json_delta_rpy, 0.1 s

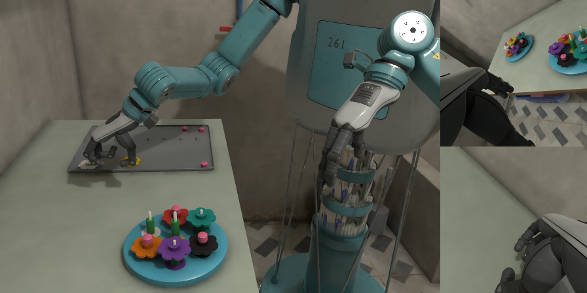R 560 -322 864, 0 0 -100, 70 -71 0, 19, tips 17 23 106, 17 71 108, 6 44 74. L 388 132 991, 0 0 -100, -100 0 0, 96, tips 15 12 123, 21 -106 124, 4 -106 125. Base. Camera 931 357 1290, -65 -61 -44, -69 72 2

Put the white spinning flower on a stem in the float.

{"right": {"position": {"x": -2.4, "y": -14.8, "z": -3.0}, "rotation": {"roll": 0.3, "pitch": -0.2, "yaw": -4.1}}}
